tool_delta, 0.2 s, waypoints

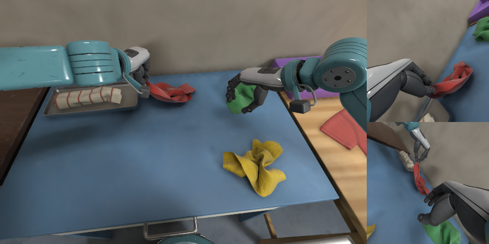R 151 352 316, -18 98 3, -65 -14 75, 34, tips 15 23 124, 21 71 125, 4 72 125. L -116 337 402, -3 95 31, -28 29 -92, 0, tips 14 -36 126, 21 -50 126, 4 -51 126. Base. Head -6 54. Camera 1262, 0 81 58, 100 0 0

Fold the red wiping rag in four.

R504497498496500499499t500500500i500500500m500500500 L505500468501499501500t503479493i499510496m500505497 B500500500 E501500
